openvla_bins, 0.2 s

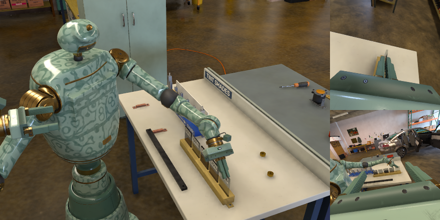R -355 24 1044, 91 -16 37, 41 43 -81, 110. L 242 261 1331, 28 93 -25, -93 20 -30, 4. Base. Camera 1025, -2 -86 -51

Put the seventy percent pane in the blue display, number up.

128 128 128 128 128 128 255 130 106 117 128 128 128 1 128 128 128
